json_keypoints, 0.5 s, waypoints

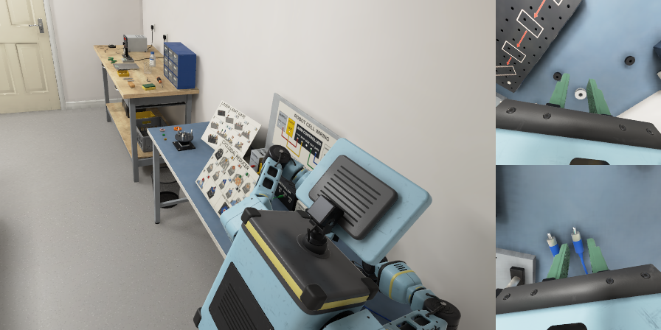R 446 30 20, 0 0 -100, 89 46 0, 30. L 402 239 124, 0 1 -100, 86 50 1, 30. Base. Camera -502 -509 1156, 46 72 -52, 87 -47 12
{"right": {"points": [445.9, 29.8, 140.4, 423.5, 18.2, 20.4, 468.2, 41.6, 20.4]}, "left": {"points": [401.8, 237.3, 244.4, 424.2, 251.5, 124.7, 380.6, 226.2, 124.2]}, "base": [0.0, 0.0, 0.000]}

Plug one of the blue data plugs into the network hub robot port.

{"right": {"points": [445.7, 29.7, 129.4, 436.8, 25.1, 9.3, 454.9, 34.6, 9.4]}, "left": {"points": [401.9, 237.3, 244.2, 424.2, 251.5, 124.4, 380.5, 226.2, 123.9]}, "base": [-0.1, 0.1, 0.000]}
